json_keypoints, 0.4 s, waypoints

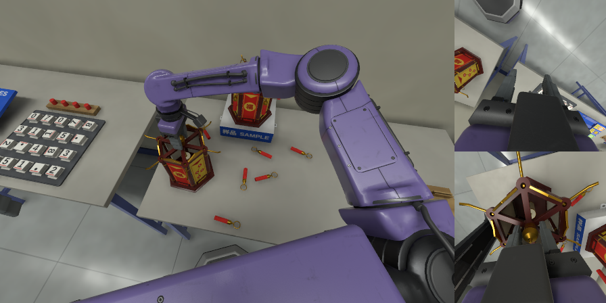R 507 46 214, 0 2 -100, 90 -43 -1, 39. L 330 420 323, 0 0 -100, 0 100 0, 56. Base. Head -14 57. Camera 118 -16 713, 52 -13 -84, -24 -97 0
{"right": {"points": [507.0, 43.9, 334.0, 481.0, 59.0, 214.2, 534.0, 33.6, 213.9]}, "left": {"points": [329.7, 420.1, 442.9, 330.0, 457.6, 322.8, 330.1, 381.9, 323.0]}, "base": [0.0, 0.0, 0.000], "head": [-0.240, 1.000]}

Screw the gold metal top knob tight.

{"right": {"points": [507.1, 44.6, 333.8, 481.8, 29.7, 213.8, 530.4, 62.8, 213.9]}, "left": {"points": [329.7, 419.9, 443.0, 330.0, 457.5, 322.9, 330.0, 381.8, 323.1]}, "head": [-0.238, 1.000]}
